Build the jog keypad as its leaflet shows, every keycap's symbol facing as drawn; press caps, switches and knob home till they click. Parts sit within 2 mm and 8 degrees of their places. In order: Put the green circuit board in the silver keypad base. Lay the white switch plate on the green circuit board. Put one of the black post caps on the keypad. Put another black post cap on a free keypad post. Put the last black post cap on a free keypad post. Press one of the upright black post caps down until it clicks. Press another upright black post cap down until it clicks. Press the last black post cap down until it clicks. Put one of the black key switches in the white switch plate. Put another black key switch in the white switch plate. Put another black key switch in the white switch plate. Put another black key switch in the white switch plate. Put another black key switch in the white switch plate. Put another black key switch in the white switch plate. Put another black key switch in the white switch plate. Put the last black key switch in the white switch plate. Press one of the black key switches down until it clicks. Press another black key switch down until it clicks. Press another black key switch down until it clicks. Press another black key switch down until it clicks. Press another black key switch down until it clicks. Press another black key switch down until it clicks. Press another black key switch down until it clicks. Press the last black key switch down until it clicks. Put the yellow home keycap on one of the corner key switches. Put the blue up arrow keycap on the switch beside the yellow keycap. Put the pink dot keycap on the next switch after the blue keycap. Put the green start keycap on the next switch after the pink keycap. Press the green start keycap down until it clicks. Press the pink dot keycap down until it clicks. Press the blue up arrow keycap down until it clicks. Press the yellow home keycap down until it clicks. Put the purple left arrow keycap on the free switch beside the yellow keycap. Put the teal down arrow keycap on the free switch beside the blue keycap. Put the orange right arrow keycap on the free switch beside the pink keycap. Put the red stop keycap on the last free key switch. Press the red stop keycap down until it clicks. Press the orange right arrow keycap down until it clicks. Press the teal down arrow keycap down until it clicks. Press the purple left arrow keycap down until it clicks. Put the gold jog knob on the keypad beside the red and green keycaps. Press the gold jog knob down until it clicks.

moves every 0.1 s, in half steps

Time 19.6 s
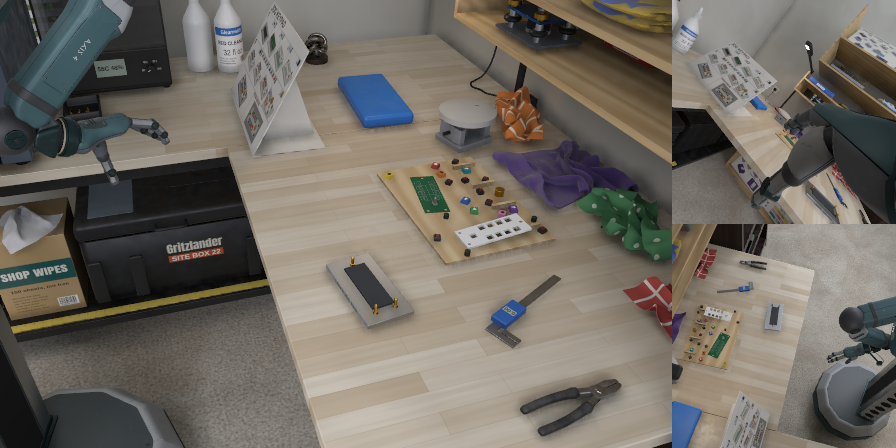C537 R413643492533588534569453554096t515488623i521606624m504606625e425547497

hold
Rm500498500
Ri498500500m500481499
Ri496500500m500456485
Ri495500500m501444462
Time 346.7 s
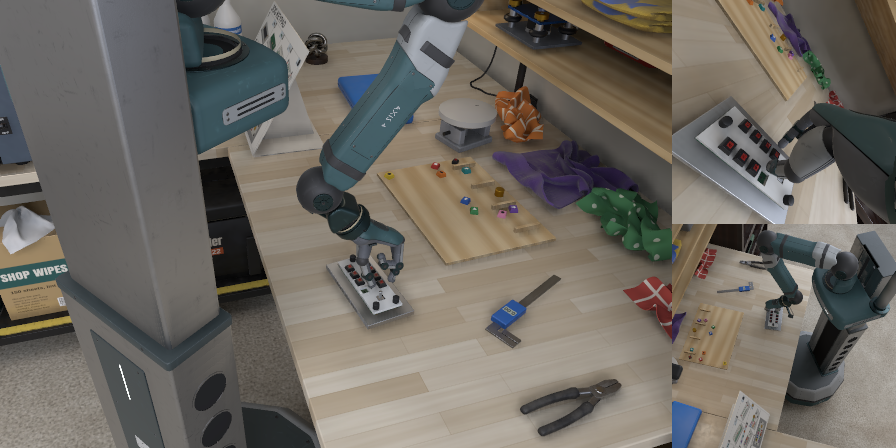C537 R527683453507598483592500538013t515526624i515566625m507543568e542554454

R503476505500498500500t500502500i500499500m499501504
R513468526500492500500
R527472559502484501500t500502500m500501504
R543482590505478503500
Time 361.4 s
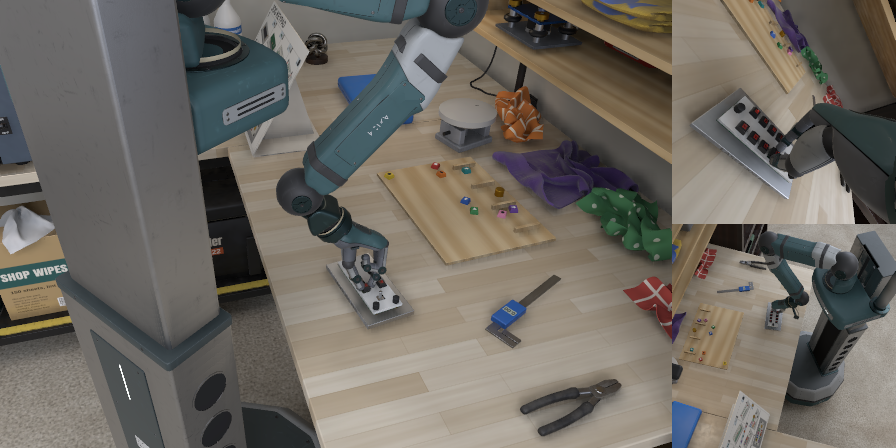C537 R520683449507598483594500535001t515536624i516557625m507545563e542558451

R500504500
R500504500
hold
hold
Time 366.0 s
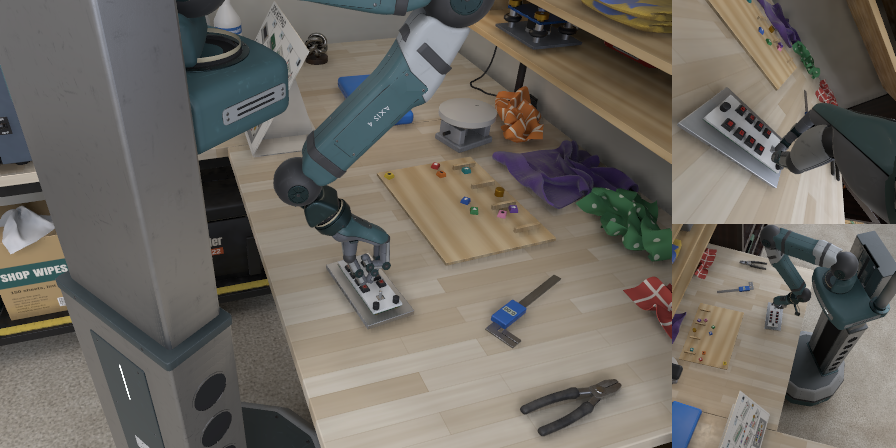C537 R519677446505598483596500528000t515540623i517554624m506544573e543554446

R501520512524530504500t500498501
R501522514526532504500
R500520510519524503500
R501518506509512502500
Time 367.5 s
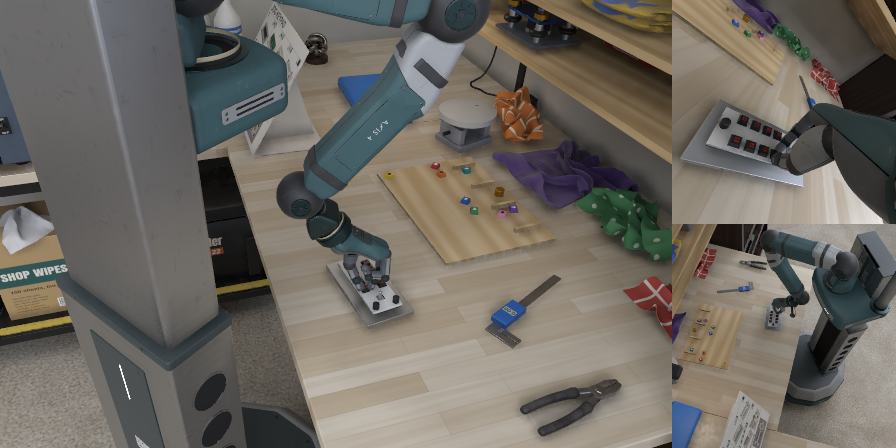C537 R519683449500600500600500507000t514538624i516556626m506544574e543559447

R494486510500494500500
R486488528500486500500m500500497
R485498532500484500500t501503499i501497499m500500497
R492510518t500496501i499504501m500500502
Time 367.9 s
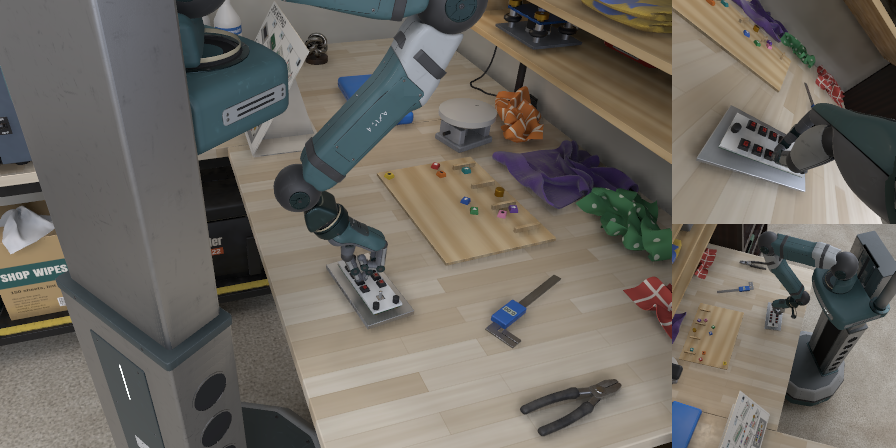C537 R518681453500600500599500514000t515542623i517552625m506544570e542558453

R499516504m500500504
R500516500
R498518500t500497501i499504501
R500520500t500496501i499503501
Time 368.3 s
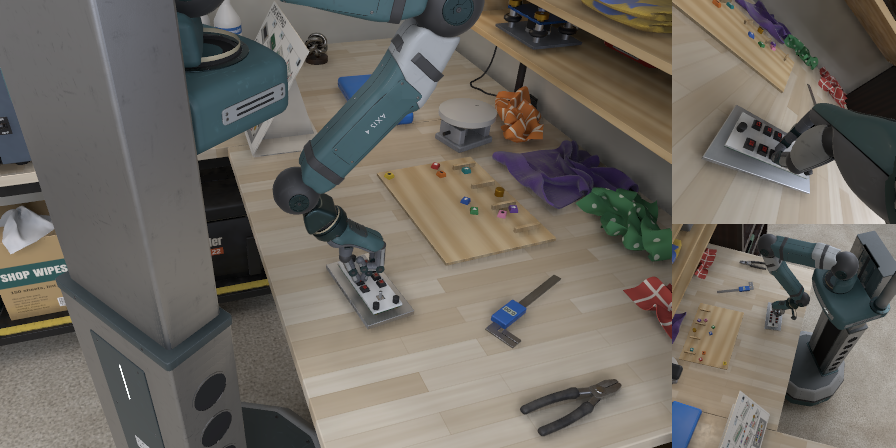C537 R517683454500600500599500515000t515541623i516554625m506544574e542559454

R500522500
Rt501495502i499503501
Rt501494502
Rt501498501i500499500
Rt501502499i501495498m500500498
R502512500m500500497
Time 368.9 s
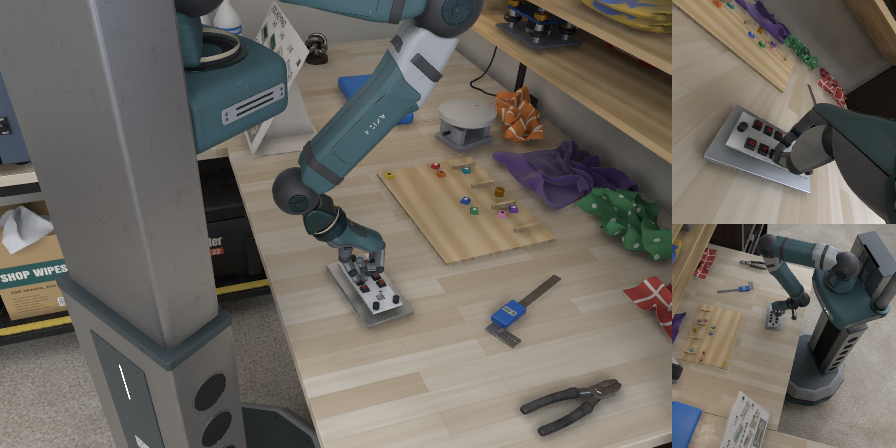C537 R517683454500600500599500515000t514541623i516555625m506544573e542559454

R502496500i501495498
R496488509500494500500m500500497
R486490528500486500500m500500497
R483498533500484500500t501502500i500498500m500500497
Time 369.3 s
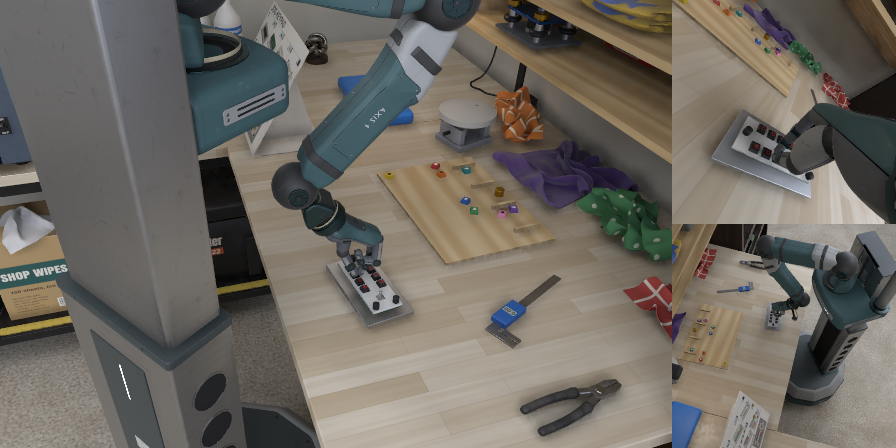C537 R516681457500600500598500521000t515541623i517551624m506544569e541558457

R491510521t501503499i500497499
R499516504t501505499i501495499m500500498
R500516500t501501500i500499500m500500497
R500520500t500502500i500498500
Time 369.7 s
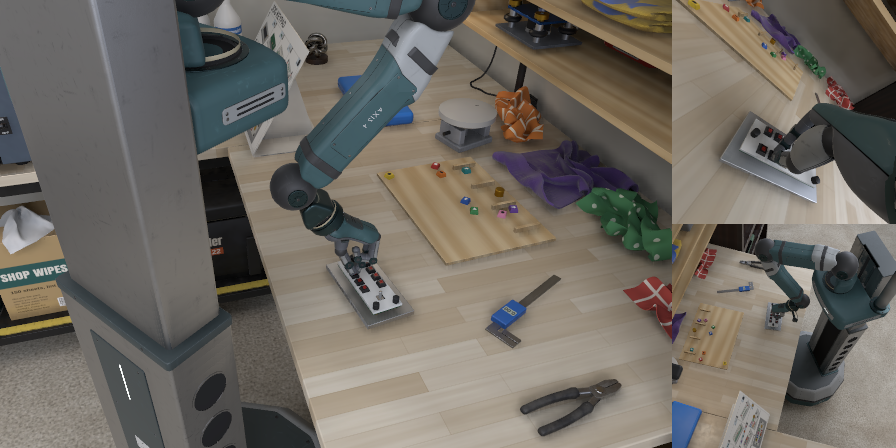C537 R515682459501600500597499523000t515541623i517550624m506544566e540560461

R498522500i500499500
R498524500t501501500i500501500
Rt501501500i500503501m500500501
Rt501500500m500500502
Ri499504501m500500503
Ri499503501m500500503
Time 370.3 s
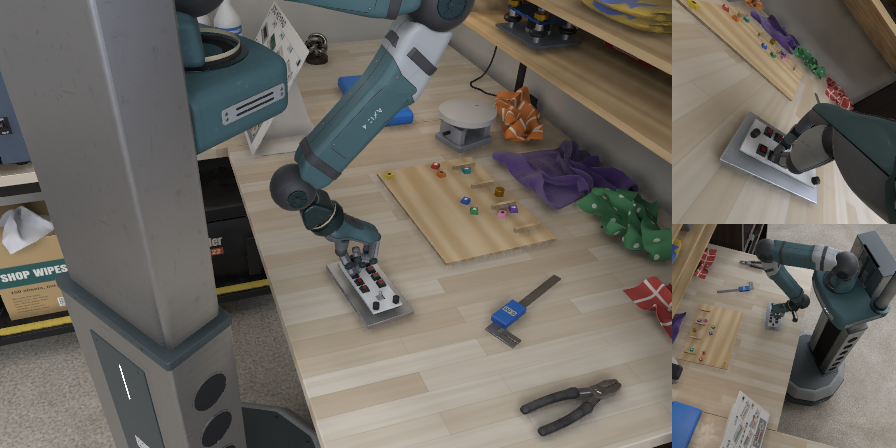C537 R516682459501600501597499523000t514540624i517550624m506544567e540560461

R498514500
R498498500t501503499i500499500
R494490510499494502500t501504499m500500498
R488492528500486500500t501503499m500500497
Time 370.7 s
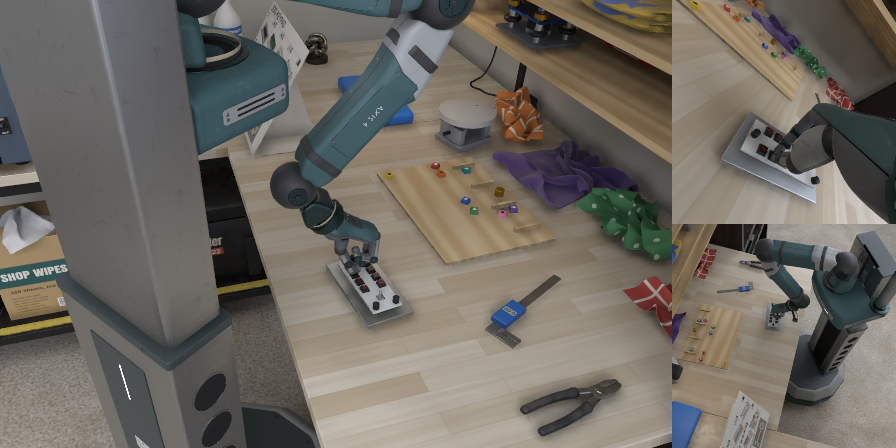C537 R515682459500600500597500524000t515541623i517551624m506544569e540559462

R485500530500484500500t500497501i499505501m500500502
R490510519500490500500
R498514507i499504501
R500516502m500500502
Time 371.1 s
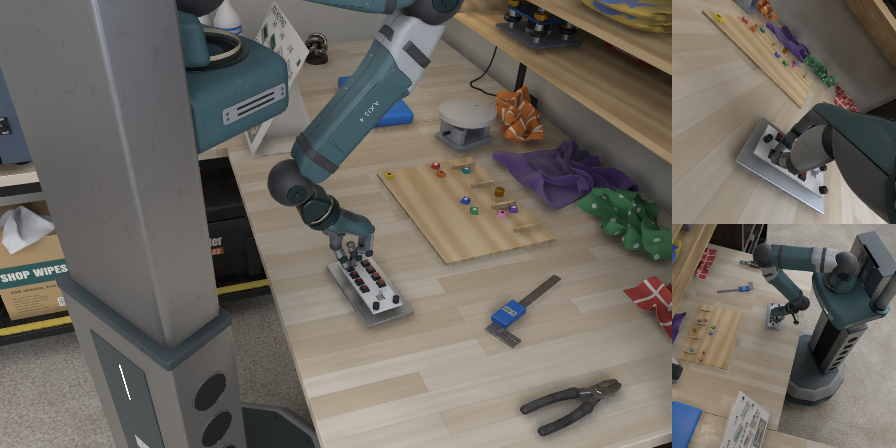C537 R513683463500600500595500532000t515539624i516554625m506544571e538560468

R500516500t501501500i500499500m500500503
R500518500t501505499i500496499m500500501
R500518500m500500498
hold
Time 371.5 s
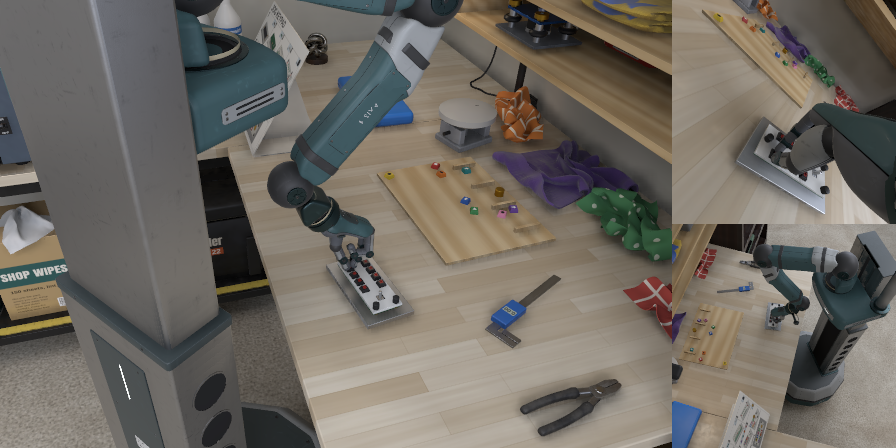C537 R513683463500600500595499531000t514539624i516554625m506544572e538560468

Rm500500497
Ri501496499m500500497
Rm500500497
R500510500m500500497
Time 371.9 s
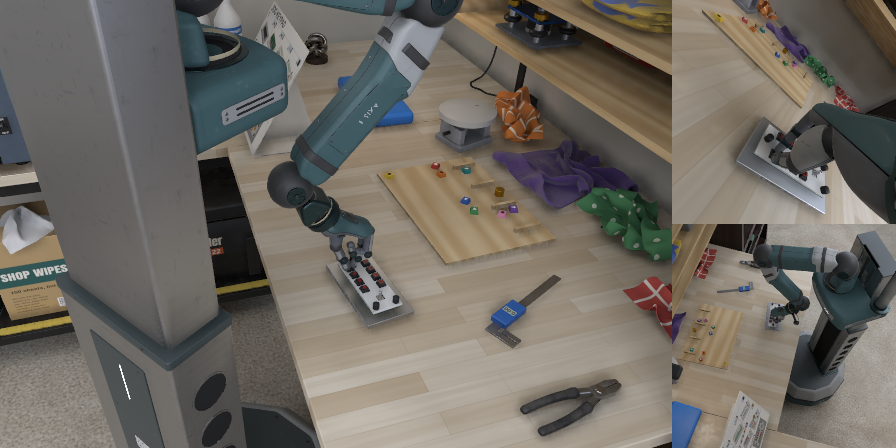C537 R513683463500600500595499531000t514540624i517554625m506544568e538560468

R500494500t501505499
R516486508m500500498
R546490522500498500500i500497499
R553498524t501501500i499500500
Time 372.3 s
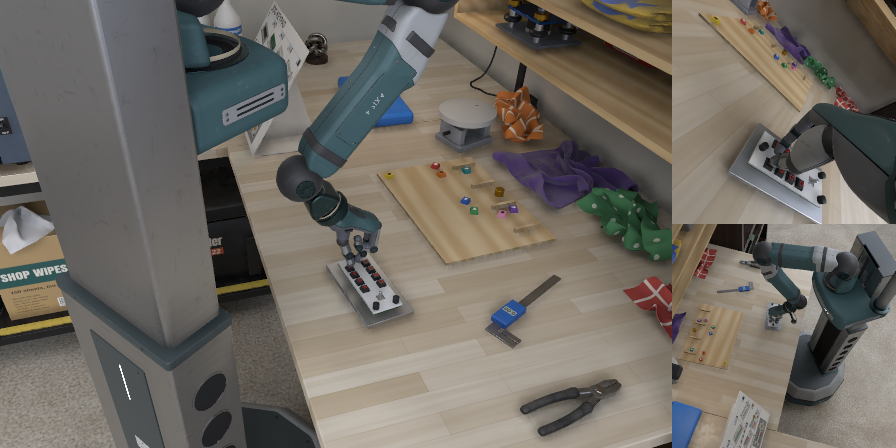C537 R517681465499600500595501532001t513531626i517550624m507544565e539556468

R539510517t502503499i499505502m500500509
R521516509t502511498
R512522505t503517496
R509528504t503520495i499505501
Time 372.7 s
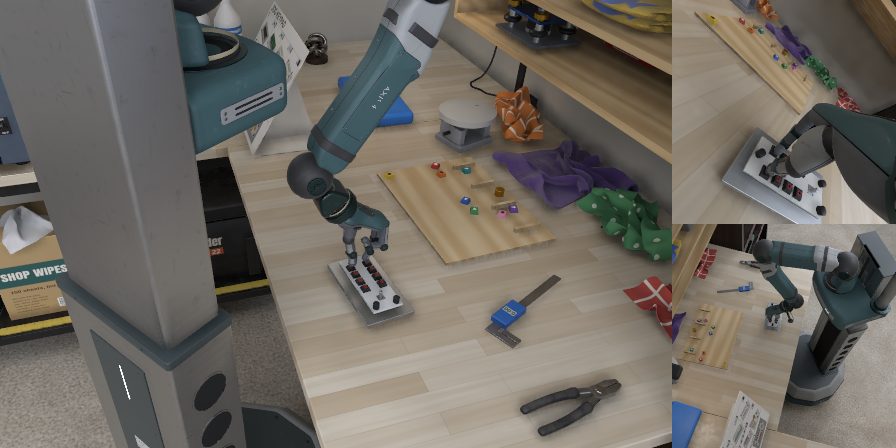C537 R519681466498600500595502532008t513524627i517551625m507544574e539553469

R511532503t504523494i499506501
R512532505t505525494
Rt505526493i499506502
Rt505528492i499506502
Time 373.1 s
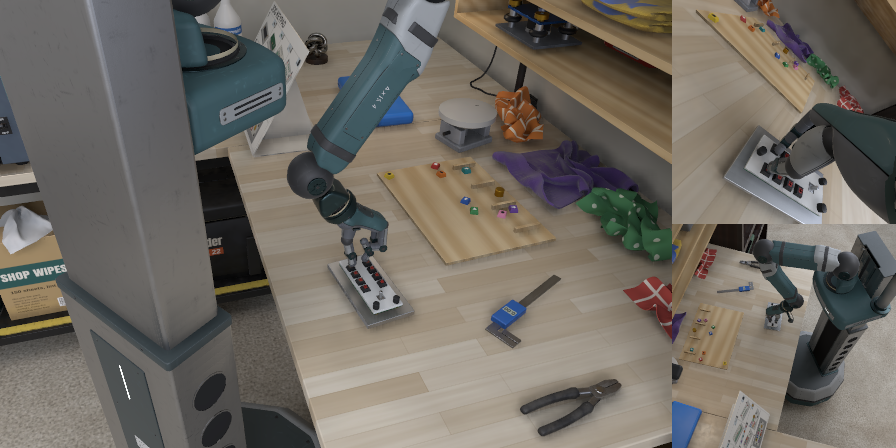C537 R519682466497600499595504532006t513527626i517553625m507544574e539553469

Rt506530492i499506502
Rt506531491i499507502
Rt507532490
R518522508t507534489
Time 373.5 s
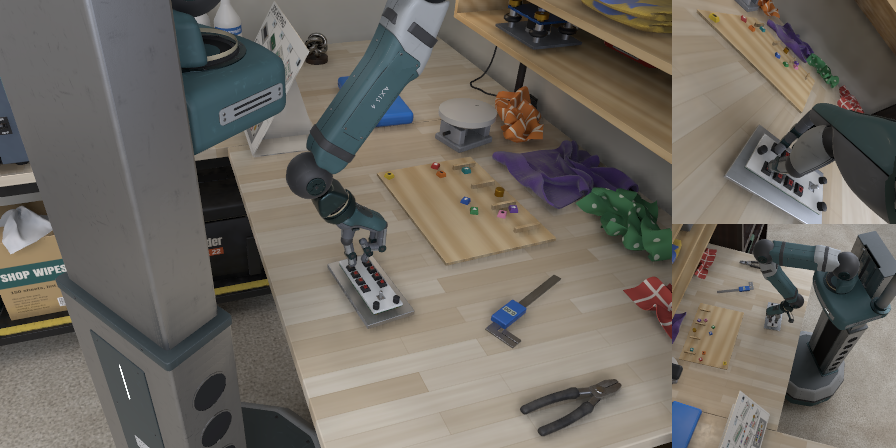C537 R518682466497600499595504532005t513529626i516554625m507544574e539553469

R518506508t507535488
R524498498502504491500t508536487i499506502
R530498480502512493500t507534486i499505501
R522504472501514496500t502515493i500499500
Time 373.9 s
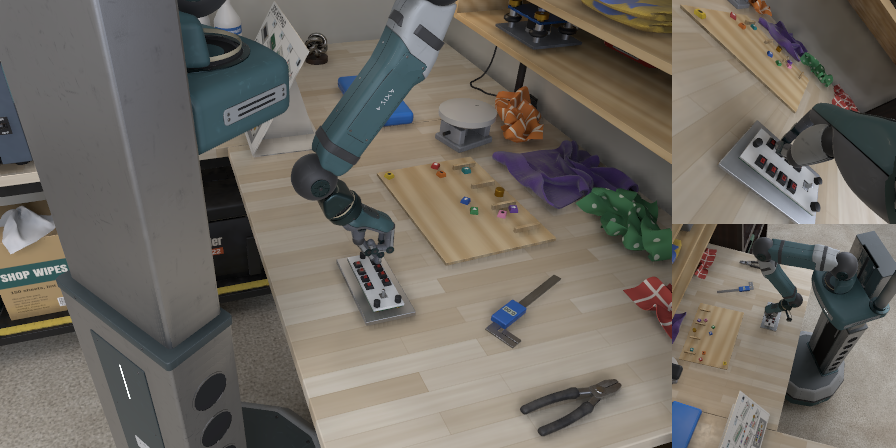C537 R523681464499600500596501527000t520557618i515564628m507544574e540552466

R507510480t497489504i501492498
R500518492t496483506i501491498
R499520496t496484505i501489497
R495522497i501489497
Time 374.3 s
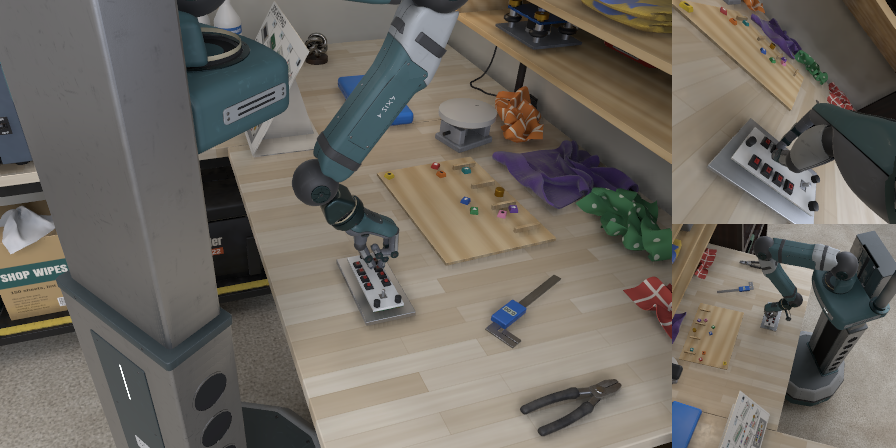C537 R524682463502600500597498526000t516543623i515561627m507544574e541554463

R491524496t499495502i502489497
R488524495i502489497
hold
Ri502488497
hold
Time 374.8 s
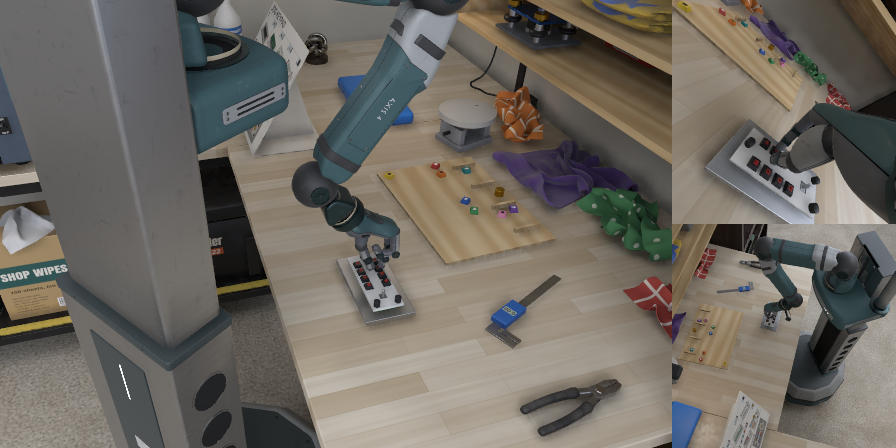C537 R525682463503600501597497526000t515538625i516558626m507544574e540555463

Ri502488497
R486514495i502487496
R484498496
R490492486499506506500
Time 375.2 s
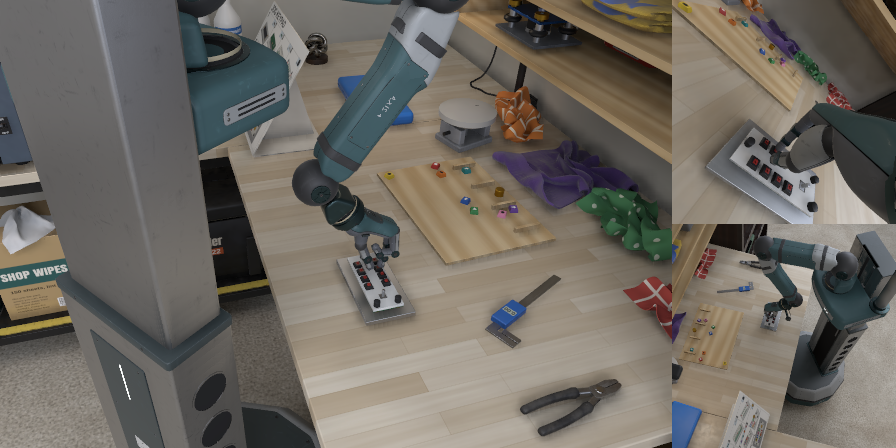C537 R524682462502600500597498526000t515538625i516557626m507544574e541554463

R501494469499514504500i502485495
R506502466499514504500i501489496
R507510478499508502500i499500500
R502514493t500502499i499506502
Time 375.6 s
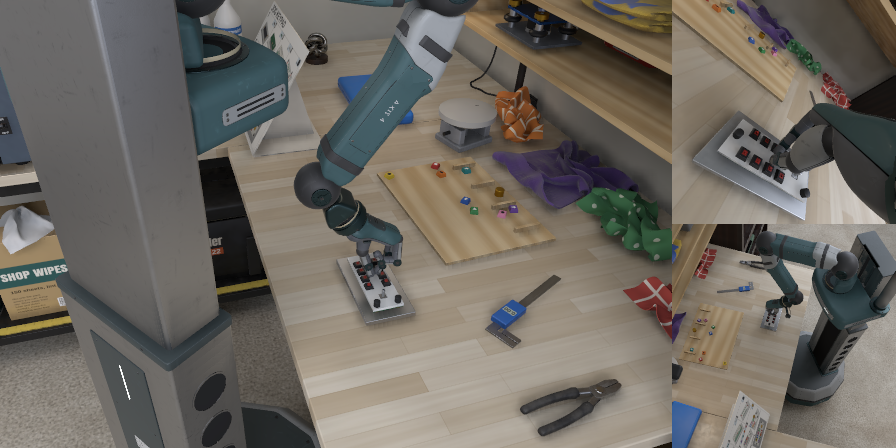C537 R525682457500600500598500518000t515536625i517549623m507544574e542553457

R500516500t500502499i499506502
R500516500i499507502
R502518500i498508502
R502518500i498510503
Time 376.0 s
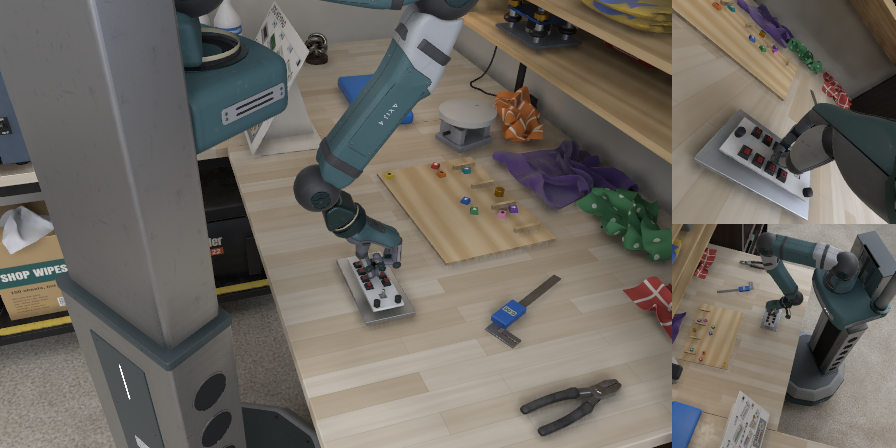C537 R525683457500600500598500518000t515539624i517549623m507544574e542555457

Rt500499500i498512503
Rt500498500i498514504
Ri498515504
Rt500497501i498517505
R502508500i498519505
R502492500t500496501i497520505
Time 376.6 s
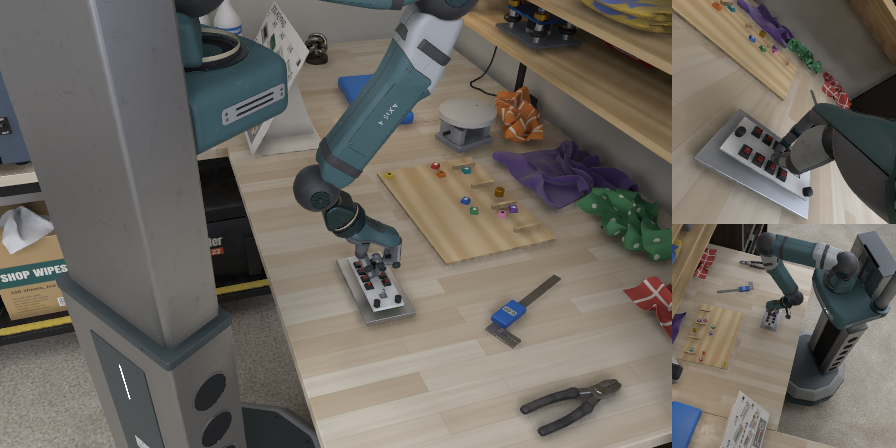C537 R525683457500600500598500518000t515540624i517551624m507544574e542555457

R508484490500504500500i497521505
R518488471500512498500t500495501i497519504
R519500467500514500500t500499500
R511512479t500501500i500498500
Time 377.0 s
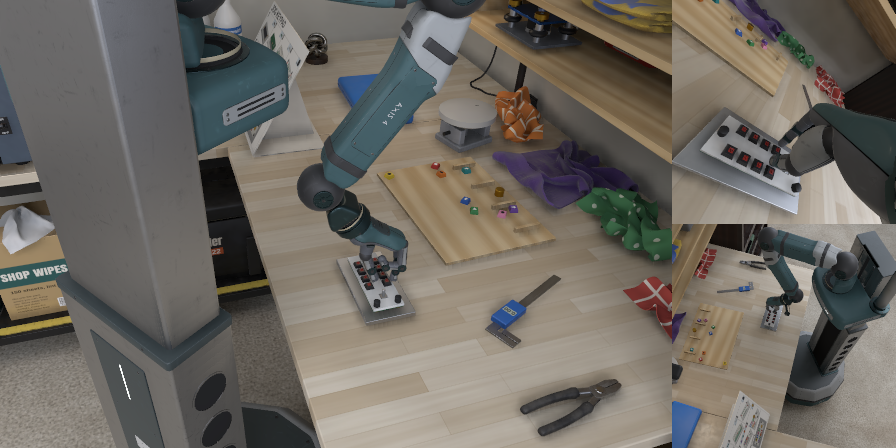C537 R527682453500600500599500511007t515535624i514570628m507544575e543552452

R502514493500502500500i501489498
R498514499t500502500i502488498
R498514499i502489497
R496516499i502487497
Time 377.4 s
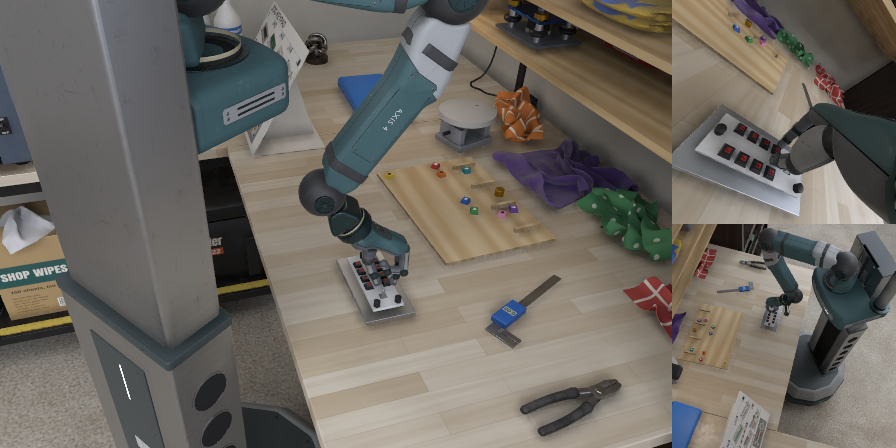C537 R528683452501600500599499511003t515537625i515565628m507544574e543554450

R496516499i502486496
Rt500502499
Rt500506498i502483496m500499497
Rt501511496i503479494
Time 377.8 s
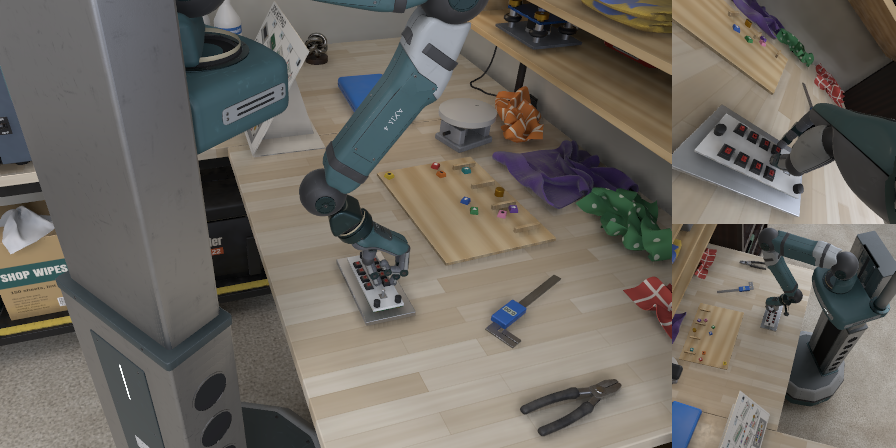C537 R528684453500600500599500511002t515537624i515564627m507544573e543554451

Rt502516495i504475492m500500497
R491508498m500500497
R491494498t501511496i503478492m500500497
R492482500t501509497i502478493m500500497
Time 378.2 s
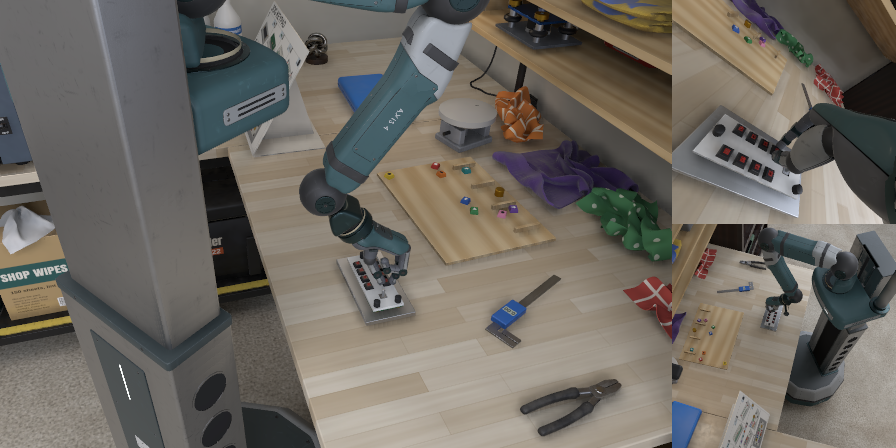C537 R528683453501600500599499511000t516544622i515560627m507544569e543554450

R492476500t500502499i501485495m500500497
R498480499t500496501i501493498m500500497
R512488497500502500500t499493503i500501500m500500502
R518494498
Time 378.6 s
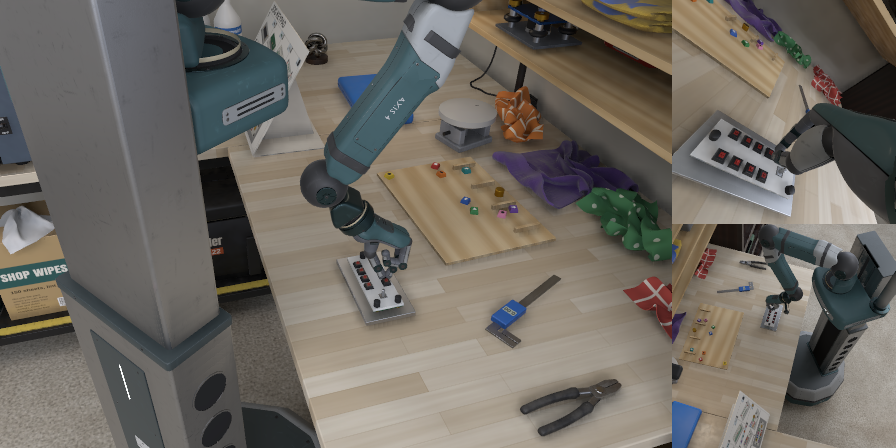C537 R529679452500600500599500510000t515540623i516554625m507544568e543549450

Rm500500504
hold
Rm500500502
Rm500500502
Rm500500502
Rm500500502
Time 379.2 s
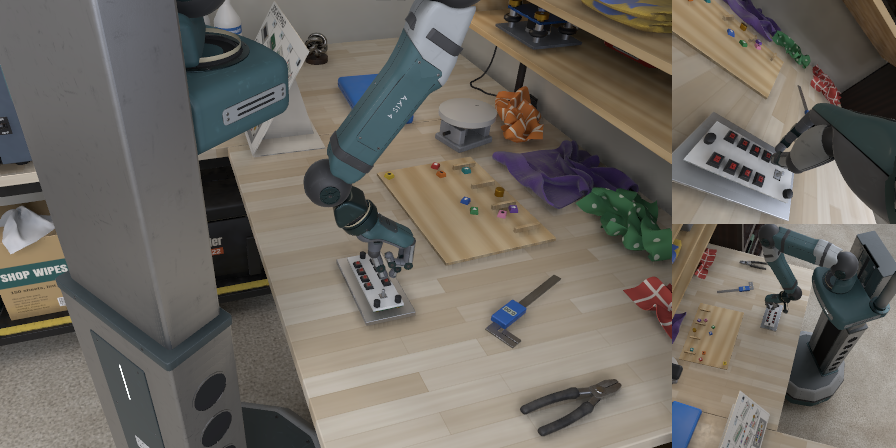C537 R530679452500600500599500510000t515539625i516555625m507543573e543548450

R499502502
R498504507500498500500
R500512508500496500500
R501522506
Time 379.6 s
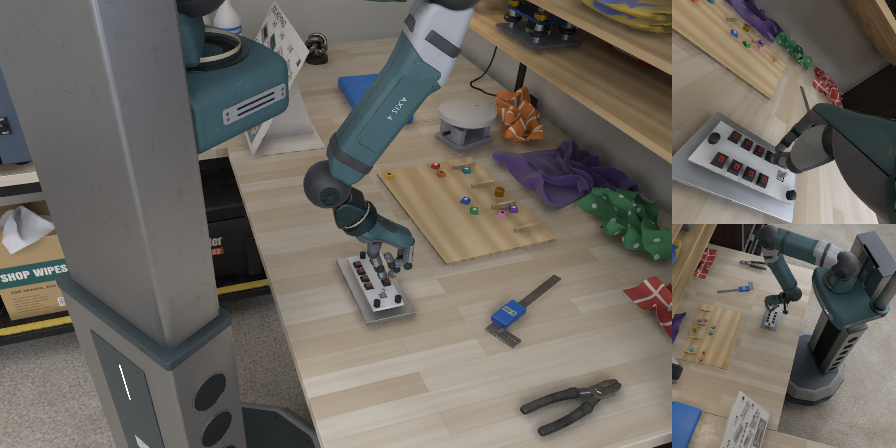C537 R530681453500600500599500512000t515539625i516555625m507543574e543549451

R500526502
R498522499
R500516500
R500520500t501499500
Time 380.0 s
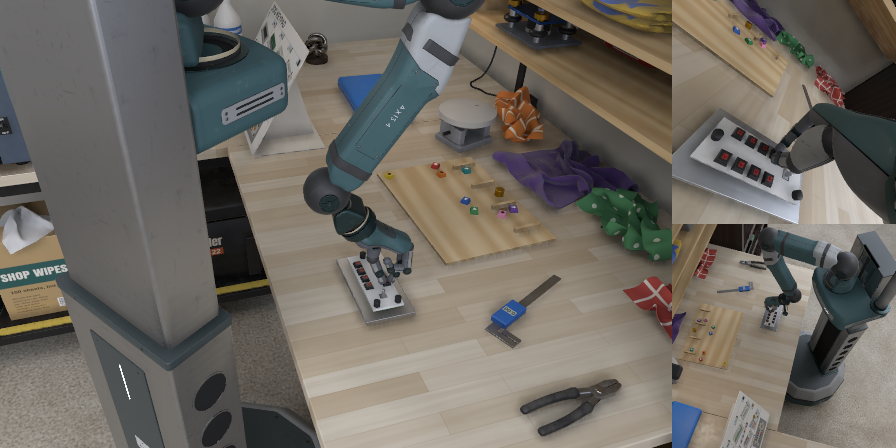C537 R530683453501600500599499512000t514539624i516555625m507543574e543553451

hold
R500518500
R500518500
hold
Rt502499501
Ri500499500
hold
R500504500
R500482500t503499501i500498500
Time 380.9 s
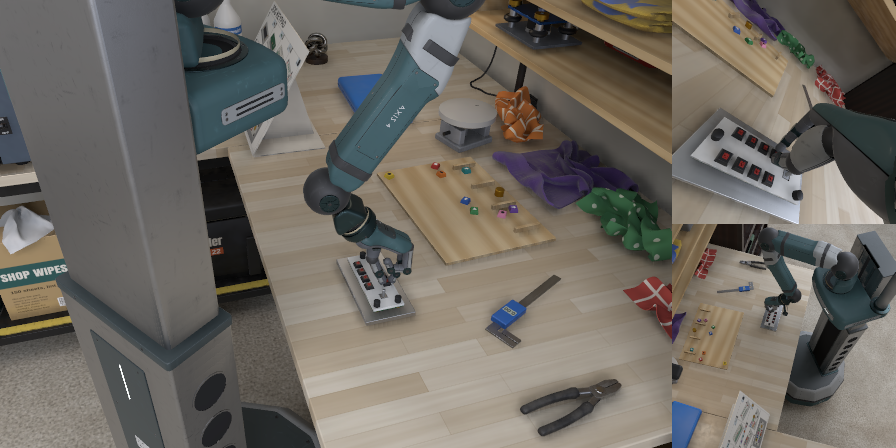C537 R530683453500600500599500512000t514539624i516557626m507544574e543552451

R494472518500494500500
R485480549500480500500t501500500
R478496569500472500500t499500500
R479502573500470500500i500501500
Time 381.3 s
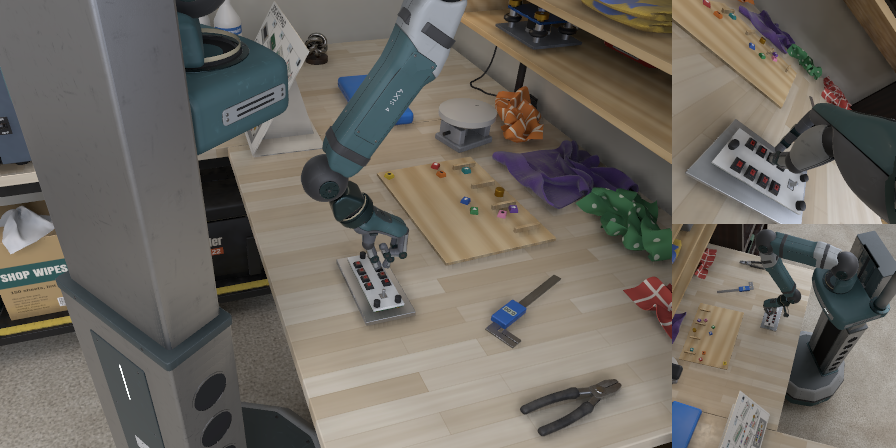C537 R527680461500600500597500523000t517538625i516555626m507544574e541549461

R484506553500478500500t499500500
R492506527
hold
hold
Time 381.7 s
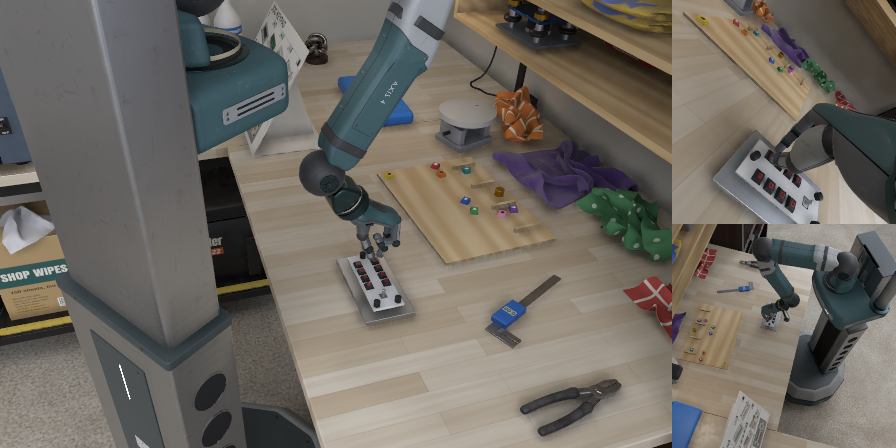C537 R525680468500600500595500533000t516538625i516556626m507544574e539550469

R500498500
R500496500
R500496500
R499500502
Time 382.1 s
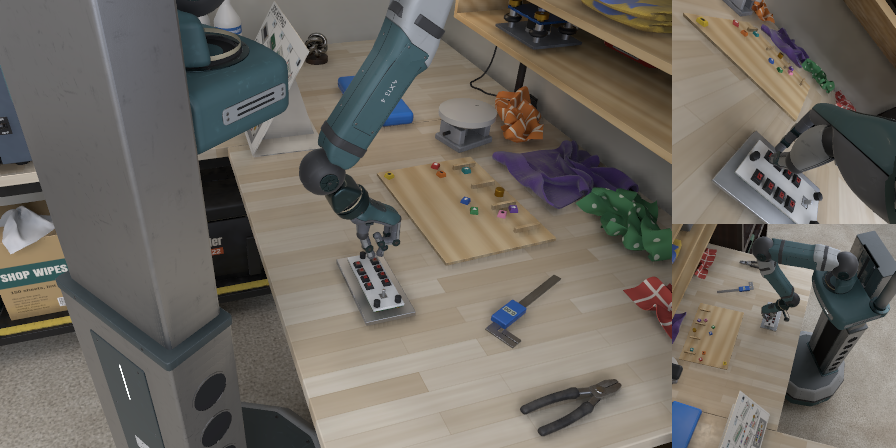C537 R525680468500600500595500532000t516538625i516556626m507544574e539549469

R499512502
R500522502
R500524500
R500518500
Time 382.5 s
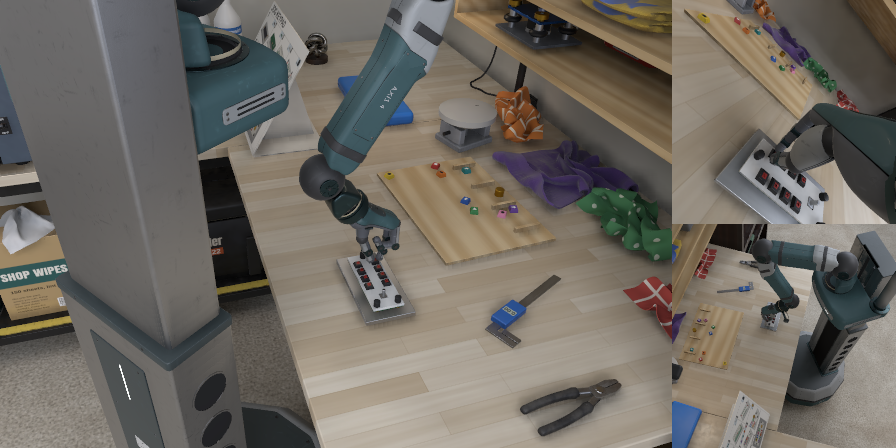C537 R525683468500600500595500533000t516538625i516556626m507544574e539552469

R500518500
R500520500t499501500i500499500
hold
Ri500497499
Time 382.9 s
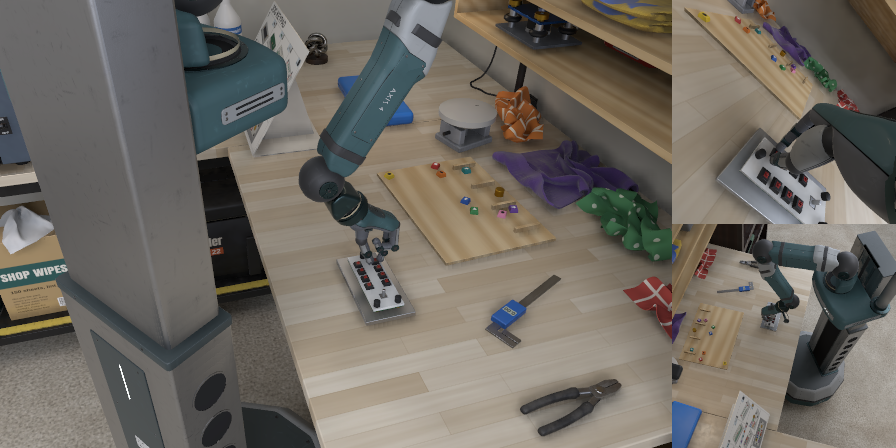C537 R525683468500600500595500533000t515537625i516558626m507544574e539553469

Ri500496499
Rt500502499
R502514500i501495498
R502502500
R502490500t500503499i501494498
R500478500
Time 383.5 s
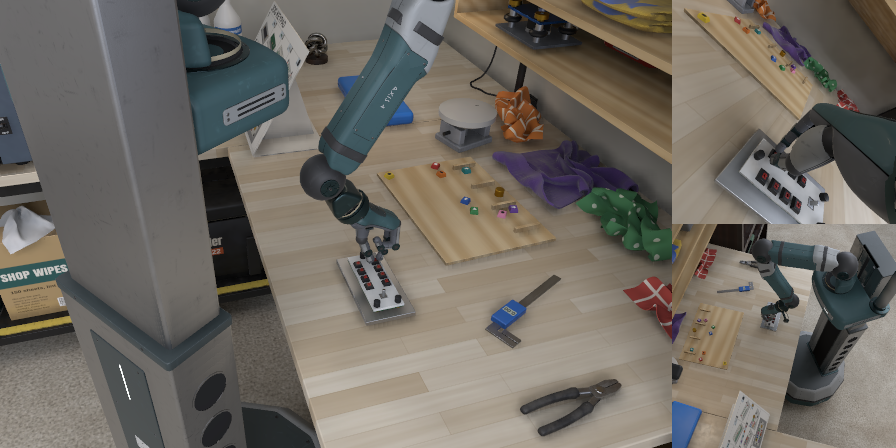C537 R525683468500600500595500533000t515537624i516556625m507544574e539552469

R500470498t501507498i501493498m500500498
R500476500i501495498m500500497
R503488495500502500500t501506498i501495498m500500497
R510496465500514500500t501506498i501494498m500500497
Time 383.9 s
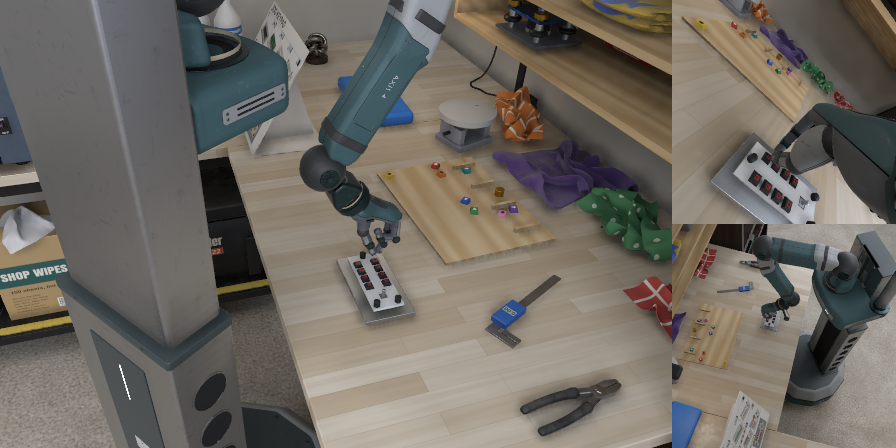C537 R526678467500600500595500531000t516540623i517551624m507544571e539547469

R519500434500526500500t501507498i501494498m500500497
R521502425500530500500t500508497i501493497m500500497
R518502438500524500500t500507498i501493498m500500497
R511502460500516500500t499498501i499504501m500500502
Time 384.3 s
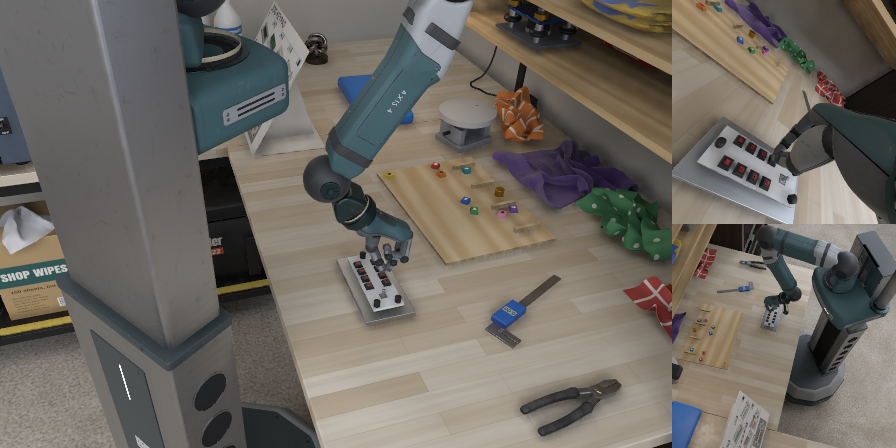C537 R529678454500600500599500513000t515541623i517551624m507544567e543548454

R507500478t500497501i499505501m500500503
R503500489500504500500
Ri500502501m500500502
R500500498500500500500m500500502
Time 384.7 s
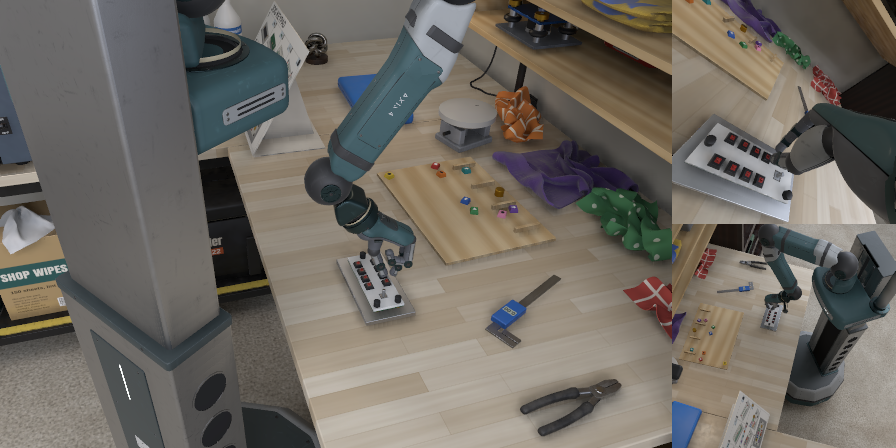C537 R530678453500600500599500510000t515538624i516556626m507544571e543548450

hold
R497500505500496500500t500494500i499506499m499500503
R485496524498486500500t500485500i499514499
R469492549495472503500i499514500
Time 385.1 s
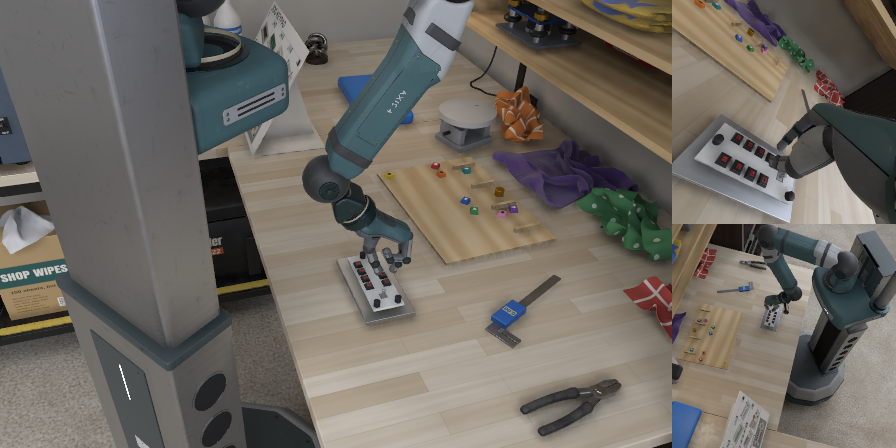C537 R528678455500600499599501517009t515530624i516564625m506544574e543548453

R451488576493456504500
R439486595492444502500
R435484603492438502500
R435484605492438502500
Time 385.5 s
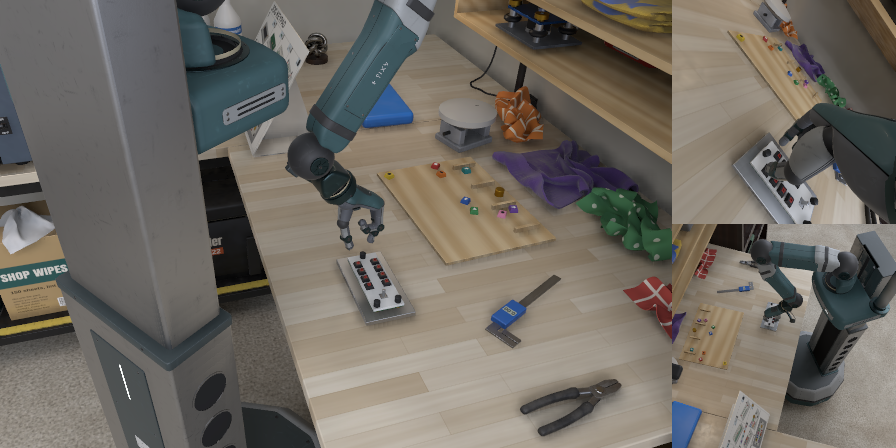C537 R518675471499600493587504548018t515523624i515570626m506544574e536545476

R433484603490436502500
R431484605490436502500
R430484608492436500500
R426484609492436500500
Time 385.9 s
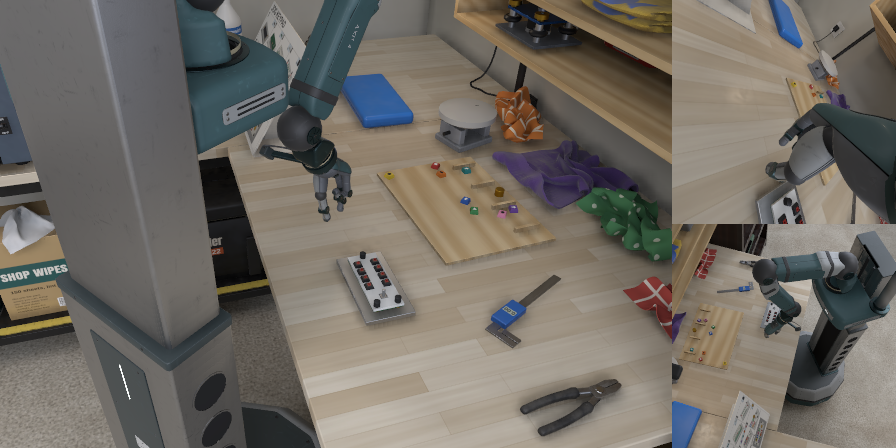C537 R504672493504599486554510584019t515523624i515570626m506544574e518538501

R423482614491436498500
R420482619491438498500
R418482619491440498500
R414480620491444496500
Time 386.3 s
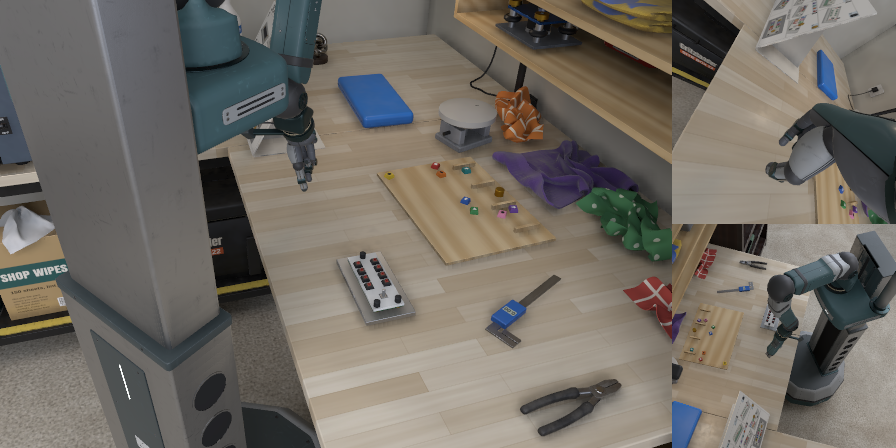C537 R489668516514598483514516598019t515523624i515570626m506544574e493528516

R414480620493446496500
R414480620493450496500
R414480618493454496500
R415480616493458496500
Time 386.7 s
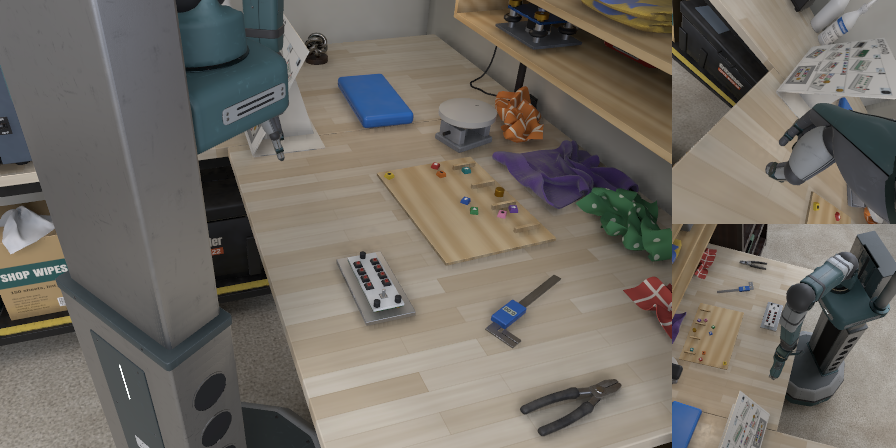C537 R473664540523596483480521596019t515523624i515570626m506544574e472520520

R415480616493460496500
R417482615493462496500
R417482615495466495500
R419480613495468495500
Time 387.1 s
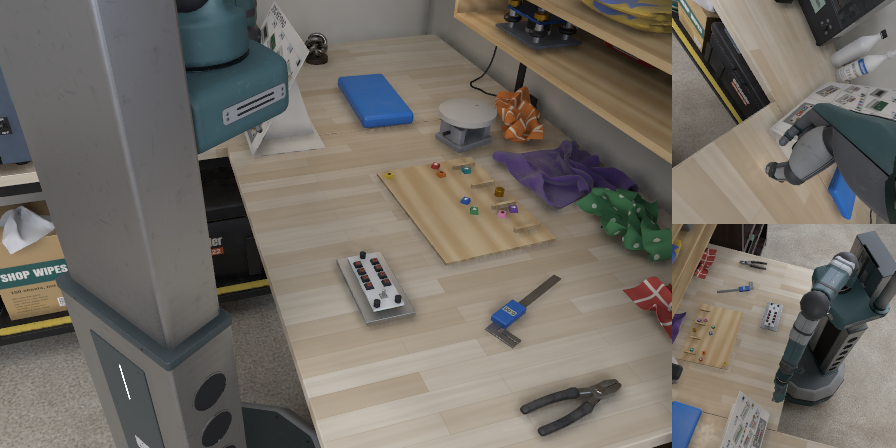C537 R458661564531594485458528586019t515523624i515570626m506544574e459518521

R418480611494468493500
R418482611494470493500
R419482613494472493500
R422482610497472495500
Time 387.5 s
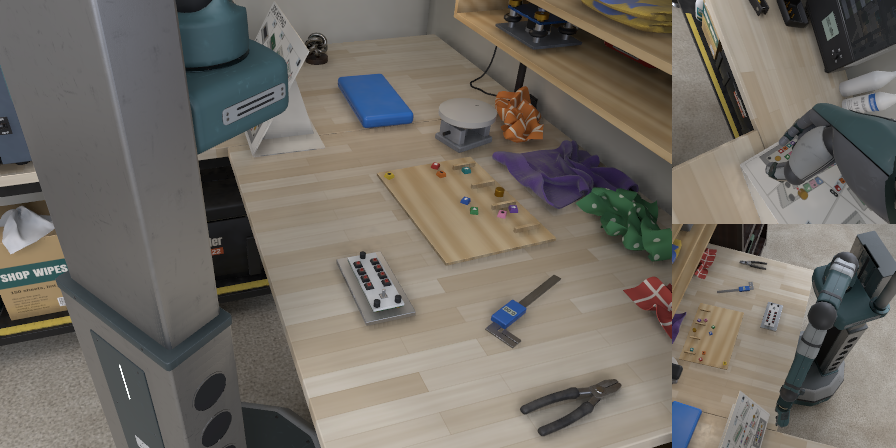C537 R442657587538592488442534574019t515523624i515570626m506544574e449525523

R431482595497476495500
R446486575497482497500
R469492543500490498500
R487498515
